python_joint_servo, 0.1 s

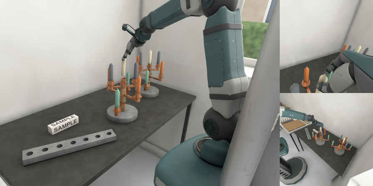R joints 9 12 99 24 42, 663 -63 1106, 31 36 -88, 75 -66 0, 8, tips 16 30 124, 16 61 125, 6 45 63. Torso joints 570. Base. Camera -144 509 1342, 69 -60 -40, -63 -77 7
arm.servo_j([0.160, 0.207, 1.736, 0.411, 0.727])
arm.gripper.move(0.008)
arm.move_thumb(0.016, 0.030, 0.124)
arm.move_index(0.016, 0.061, 0.125)
arm.move_middle(0.006, 0.045, 0.063)
torso.move(0.570)
base.move(0.000, 0.000, 0.000)

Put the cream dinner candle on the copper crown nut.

arm.servo_j([0.159, 0.206, 1.743, 0.409, 0.720])
arm.gripper.move(0.000)
arm.move_thumb(0.017, 0.041, 0.121)
arm.move_index(0.017, 0.052, 0.122)
base.move(0.000, 0.000, -0.001)
